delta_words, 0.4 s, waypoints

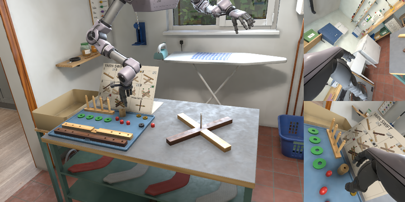R -202 580 1309, 1 100 0, -28 0 96, 63, tips 15 9 125, 24 88 126, 5 86 125, -11 40 66, -27 38 60. L 544 255 1566, 32 91 -28, -25 36 90, 96, tips 15 12 123, 26 -105 124, 5 -106 125, -16 -106 122, -40 -102 103. Base. Camera 691, -3 41 91, 100 7 0

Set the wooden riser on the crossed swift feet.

R left 31 down 20 away 26 ccw 6 close 11t500506500i500494500m500495500r500500500l500500500 L right 0 B500500500
